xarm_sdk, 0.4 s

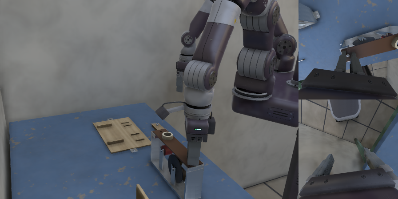R 413 -17 106, 0 0 -100, 0 100 0, 94. L 98 550 129, 0 1 -100, 51 -86 -1, 17. Base. Camera -167 1170 550, 51 -78 -37, -83 -56 3
right.set_servo_cartesian([412.6, -17.2, 106.1, -179.9, -0.1, -180.0])
right.set_gripper_position(850)
left.set_servo_cartesian([98.0, 549.6, 129.1, -179.6, 0.1, 30.4])
left.set_gripper_position(150)
base.move(0.0, 0.0, 0.0)

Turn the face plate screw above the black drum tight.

right.set_servo_cartesian([412.4, -17.5, 106.2, -179.9, -0.1, -180.0])
left.set_servo_cartesian([97.7, 549.2, 126.4, -179.6, -0.4, 70.9])
base.move(0.0, -0.1, 0.0)
